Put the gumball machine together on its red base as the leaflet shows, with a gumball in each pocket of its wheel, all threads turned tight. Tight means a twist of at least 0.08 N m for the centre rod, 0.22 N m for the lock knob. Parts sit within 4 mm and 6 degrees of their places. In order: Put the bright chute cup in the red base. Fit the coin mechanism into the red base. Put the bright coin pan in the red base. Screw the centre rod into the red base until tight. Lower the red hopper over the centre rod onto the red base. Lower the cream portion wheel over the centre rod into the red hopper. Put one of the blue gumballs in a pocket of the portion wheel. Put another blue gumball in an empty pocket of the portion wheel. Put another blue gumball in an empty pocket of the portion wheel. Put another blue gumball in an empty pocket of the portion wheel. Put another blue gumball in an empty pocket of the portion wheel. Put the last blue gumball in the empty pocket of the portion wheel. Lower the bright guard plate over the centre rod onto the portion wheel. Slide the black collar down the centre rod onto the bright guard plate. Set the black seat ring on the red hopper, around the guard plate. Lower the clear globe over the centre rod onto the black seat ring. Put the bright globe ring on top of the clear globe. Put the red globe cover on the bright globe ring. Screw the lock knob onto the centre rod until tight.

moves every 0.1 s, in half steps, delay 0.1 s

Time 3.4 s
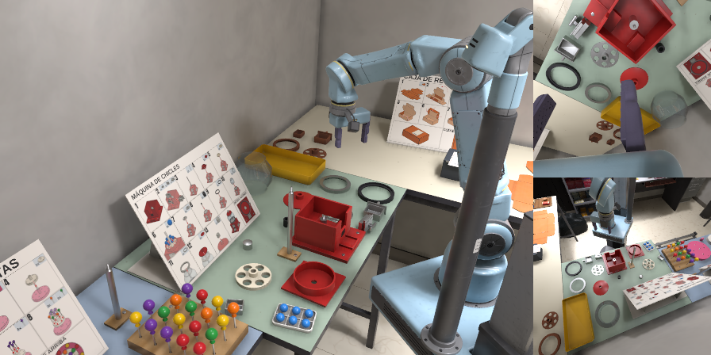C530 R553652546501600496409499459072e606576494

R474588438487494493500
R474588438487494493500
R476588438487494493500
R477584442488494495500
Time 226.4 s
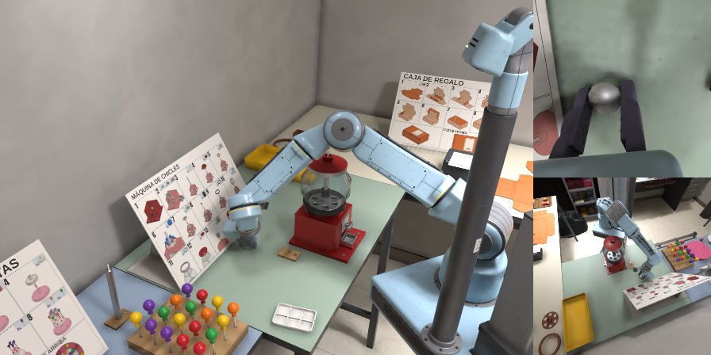C530 R493727536508593537597501476029e552632532

R502470500
R502474500
R500484500
hold
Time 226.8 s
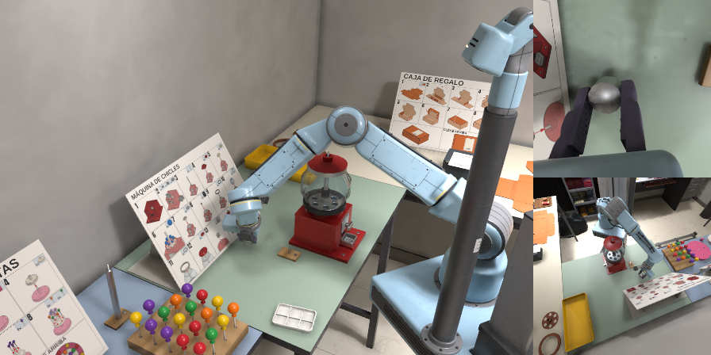C530 R493721536508593537597501476029e554628531

hold
hold
R514482497500496500500
R528462494500494500500e529462506
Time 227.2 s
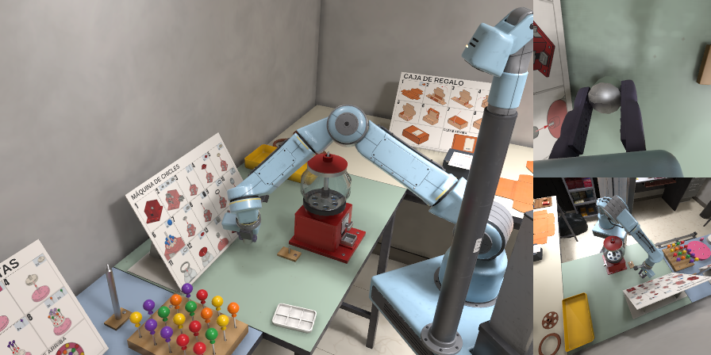C530 R493721536508593537597500477029e554628531

R545438490500490500500e547440506
R561424485500486500500e562420501
R571410482500484500500e576408493
R575404481500482500500e585408487
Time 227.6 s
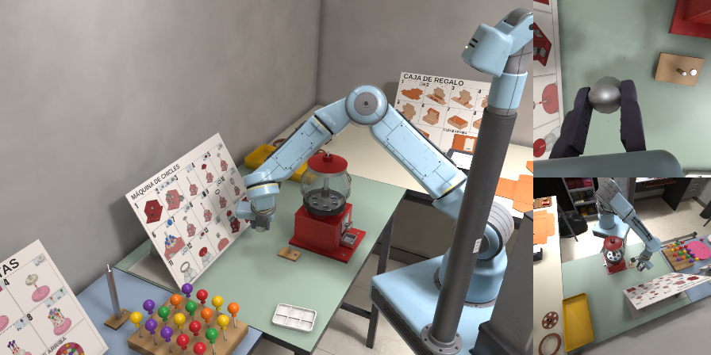C530 R505706533504593538599501486029e564615532

R575404481500482498500e593412480
R577402481500482498500e596416472
R579400481500482498500e603418463
R577402481500482498500
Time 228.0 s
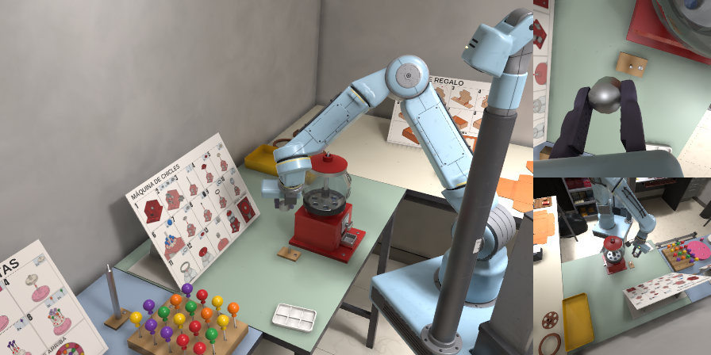C530 R521685529499592538600501500029e584595527

R573406486500484500500
R574408492500484500500
R569416508500484498500
R558428525500486498500e582462402
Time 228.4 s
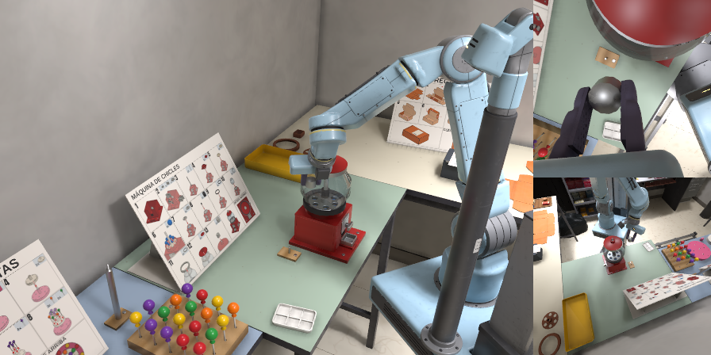C530 R538664526494592539599501514029e609579513

R552436544498486498500e563472396
R544446566498486500500
R531464580500486500500
R518484573500490500500
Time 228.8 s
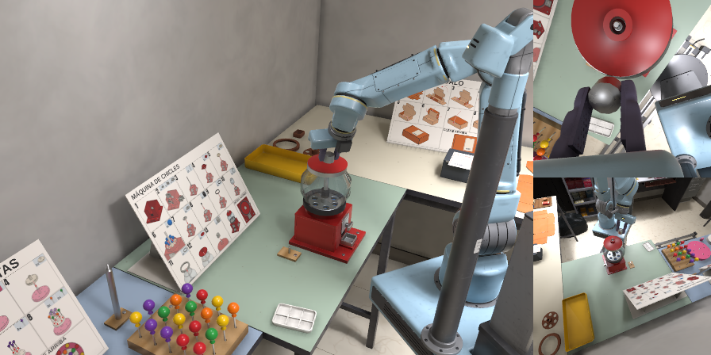C530 R548652538491592537597500524029e623573494

R508494547500494500500
R502498522
hold
hold
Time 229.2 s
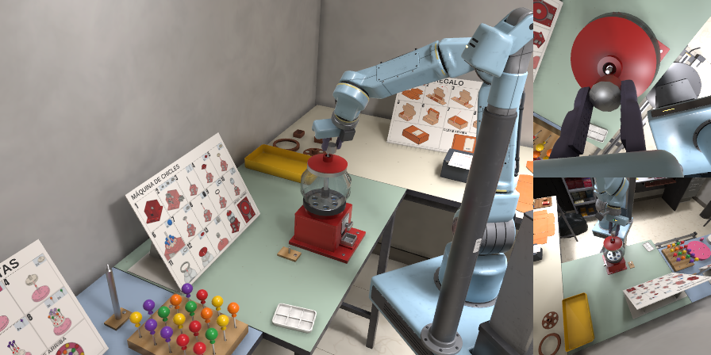C530 R550650546489592537596500528029e624573495

R495502510
R492506519
R494512519
R495512512
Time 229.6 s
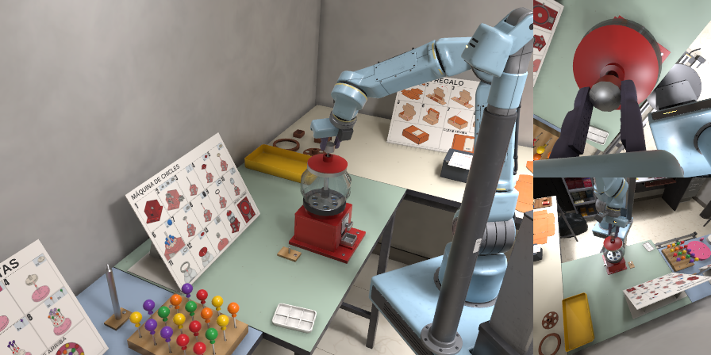C530 R549651549489592537596500528029e623573498

R497512506
R498510502500498500500
R500508500
hold
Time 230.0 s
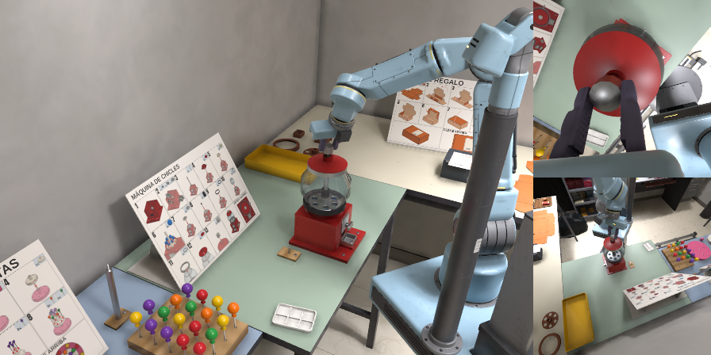C530 R549653550489592537596500529029e623574502

hold
R502504500
R502500500
R500498500
R500500498
R500502498
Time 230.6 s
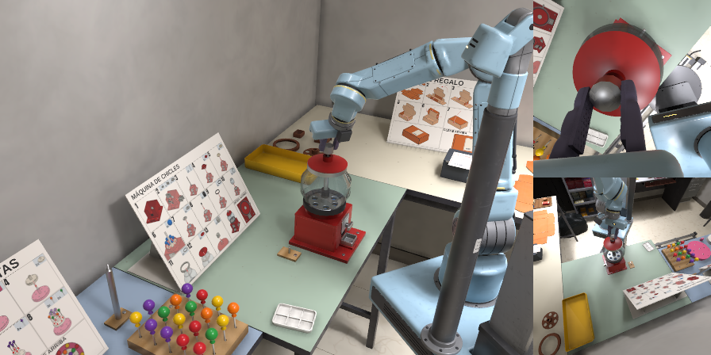C530 R549653550489592537596500529029e623574501

R502504498
R500506500
R500508500
hold
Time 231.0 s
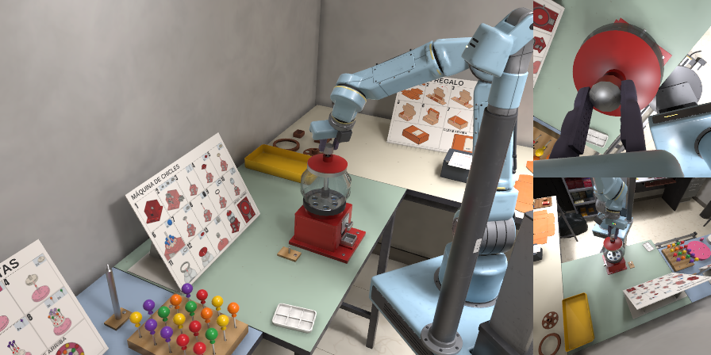C530 R549653550489592537596500529029e623574501

hold
R502504500
R502500500
R502498500
R502498502
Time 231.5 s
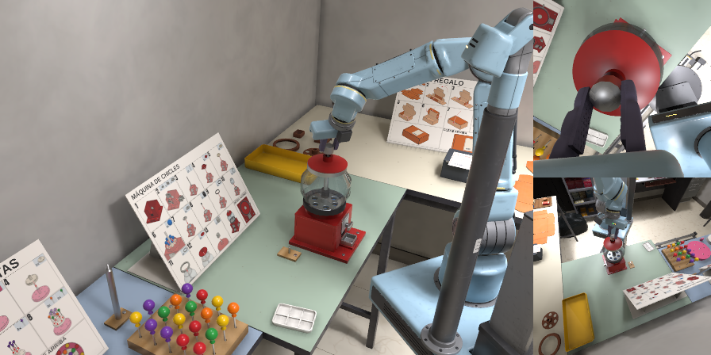C530 R549653550489592537596500529029e623574501

R500502502
R500504500
R500506500
R500504500
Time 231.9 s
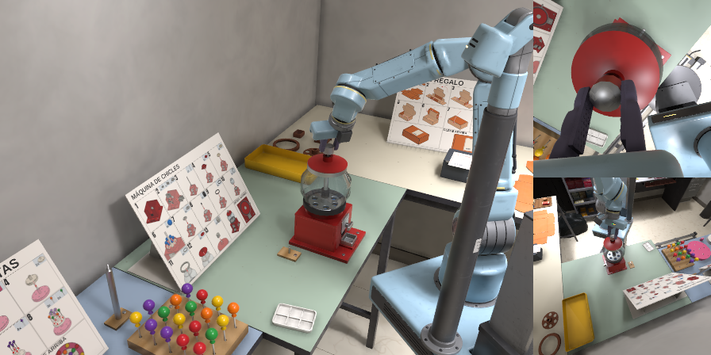C530 R549653550489592537596500529029e623574501

hold
R500502500
hold
R500500500
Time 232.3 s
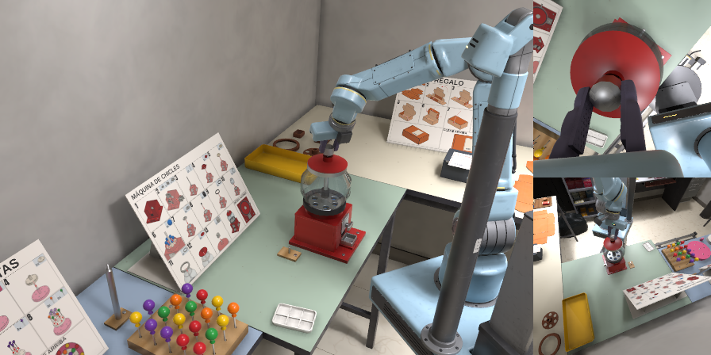C530 R549654550489592537596500529029e623574502

hold
R500502500
R500504500
R498506500
R498506500500504500500
R500504498500524500500
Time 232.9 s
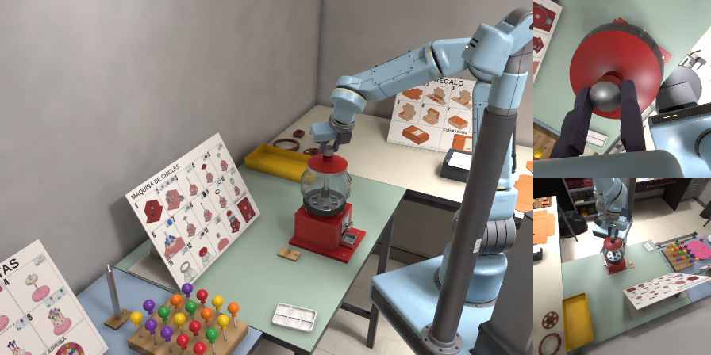C530 R549655550489592537596500529029e622574502

R500502496500546500500
R499502494500560500500
R499502492500564502500
R498502496500542502500
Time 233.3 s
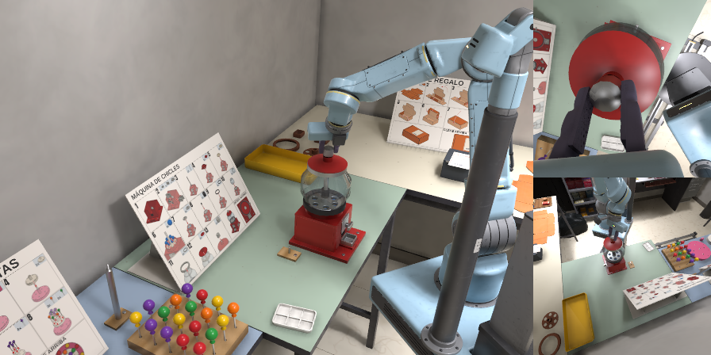C530 R549655549500592538600500499029e619575506

R498502498500516500500
R498502500
hold
R498502500500500500510
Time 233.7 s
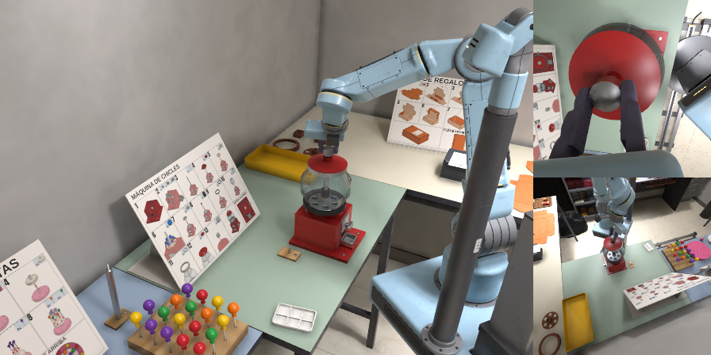C530 R549655549507592537598500480029e617576508

R498502500500500500507
hold
hold
R498502500498498502500
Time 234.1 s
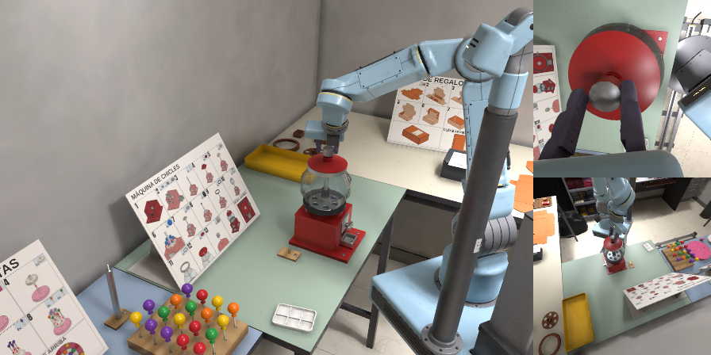C530 R549655549508592538598500480036e617576508

R500504502486490503500
R502506502474482504500
R502506504468478503500
R500504502466476503500
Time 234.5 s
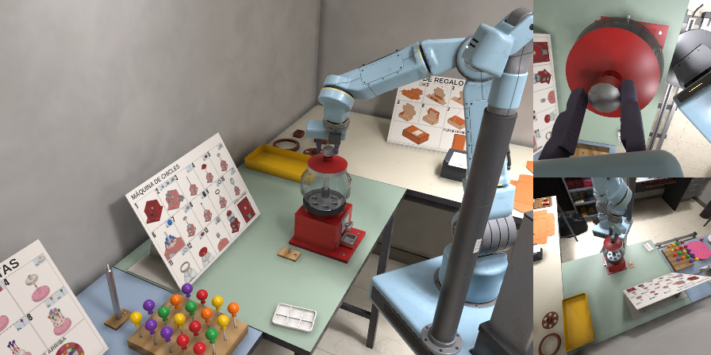C530 R550655549504596529599500487036e619576509

R496502502466478501500e510514549
R496502502470480501464
R498502502482488500500
R498500500
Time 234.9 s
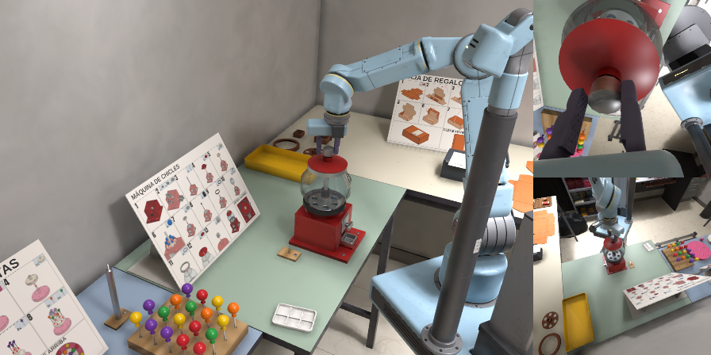C530 R549656549500600505600500504034e621578518

R498500498498500500500
R498500498500506500500
R497500494500544500500
R497500490500584500500
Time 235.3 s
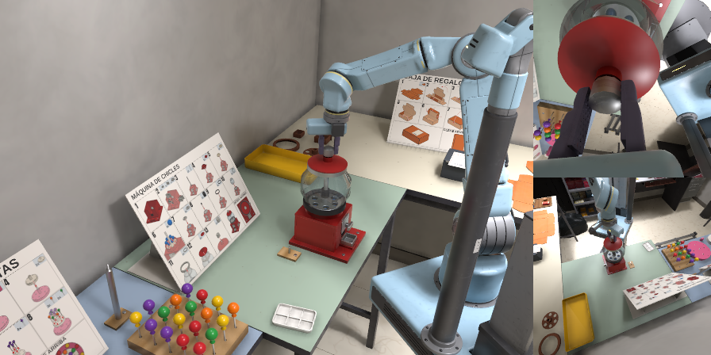C530 R549656549500600502600500504029e621579520

R495500488500600500500
R493502489500600500500
R489502491500600500500
R487500493500600500500
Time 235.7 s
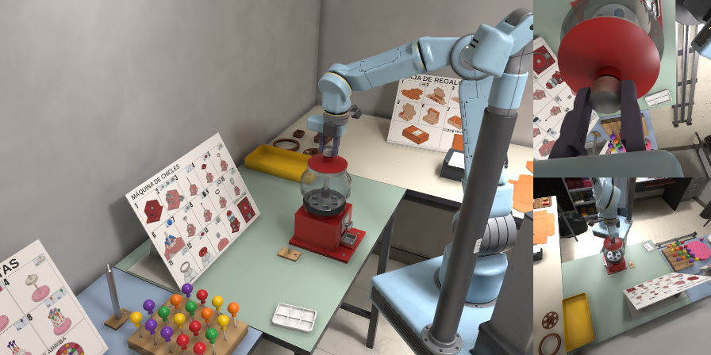C530 R549656547501600501580500440029e618578515

R486500495500600502500
R486500497500600502500
R484500499500602500500
R484502501500600500500
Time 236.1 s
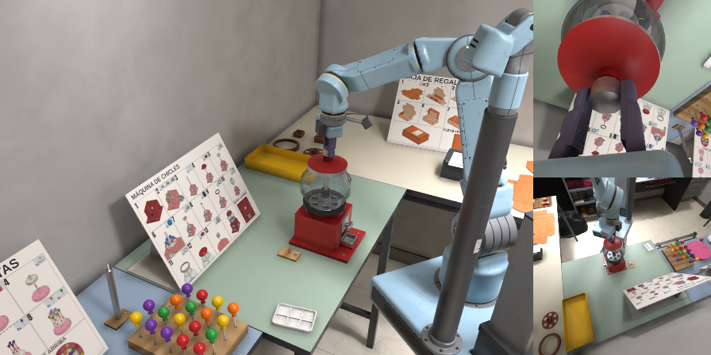C530 R547656545501600500516500401029e615578513

R484502505500602502500
R487500507500602500500
R487500509500602500500
R489500513502604502500
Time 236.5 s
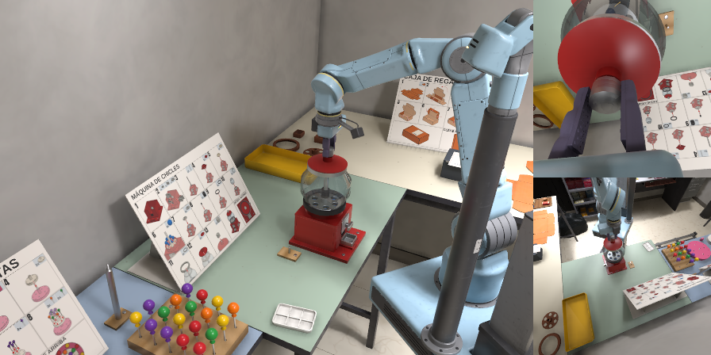C530 R544656545501600500444500417029e612578512

R491500515502604502500
R493500515500606500500e492502505
R495500516500606500500
R499500516500604502500
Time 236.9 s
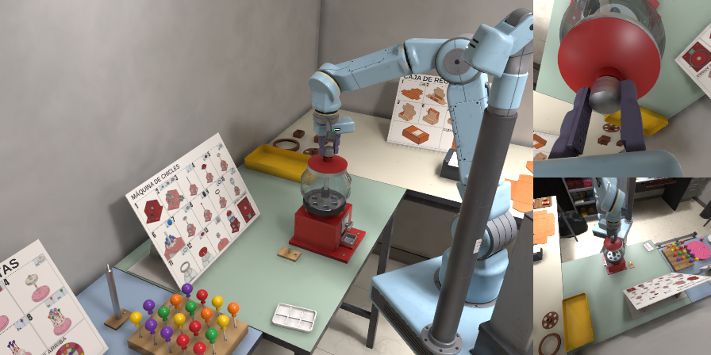C530 R542656548500600499401500483029e610578512

R501500516500606500500
R505500514500606500500
R507500513502606502500
R509500511502606500500
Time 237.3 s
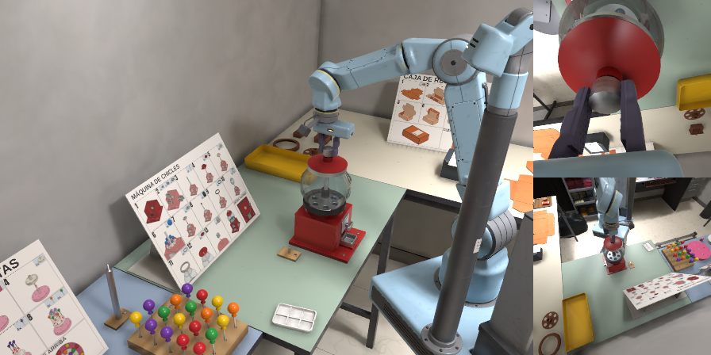C530 R543656551499600499419500558029e608578511

R511502509500604500500
R512502505502602502500
R512502503502602500500
R512502501500604500500
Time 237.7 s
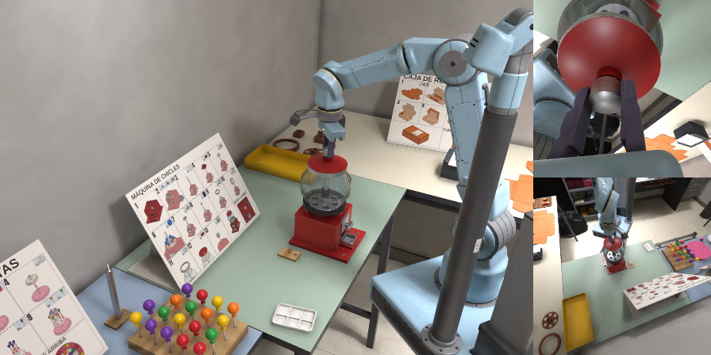C530 R545656552499600500485500599029e608578509

R512502497502602500500
R510502497502586500500
R506502497500550500500
hold
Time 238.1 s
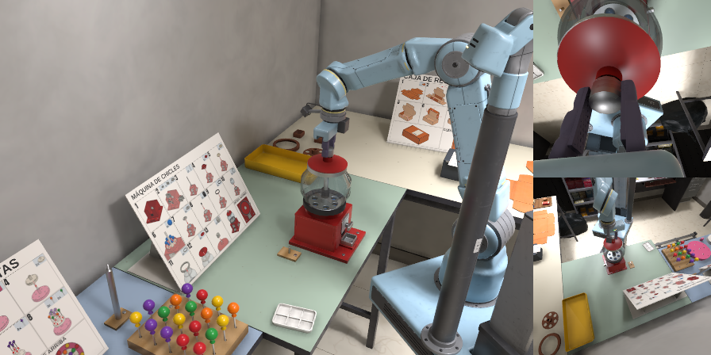C530 R548656552499600500555500584029e608577506

hold
R500502500502500500510
R500502500500500500506
R500500500500498500500
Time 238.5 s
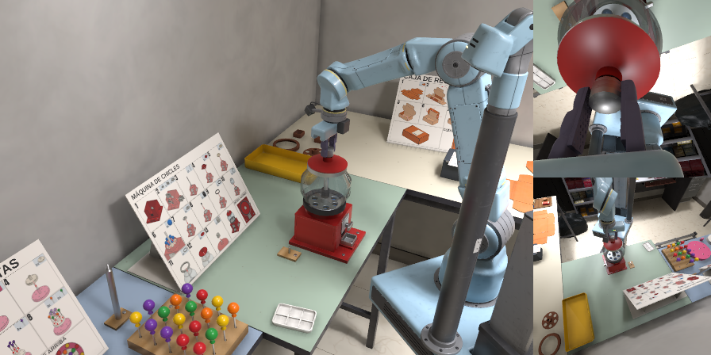C530 R548656552499600501561500579032e609577505

hold
hold
R496500502500470500500
R493500507500428500500
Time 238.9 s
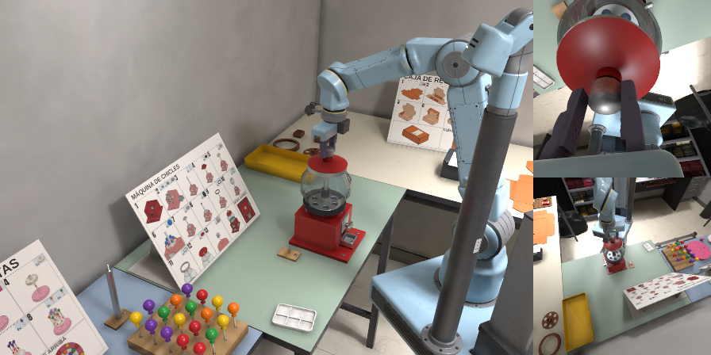C530 R548656552499600501561500579035e609577505

R489500507500406500500
R486500503500398500500
R486500499500396500500e500504520
R486500497500396498500
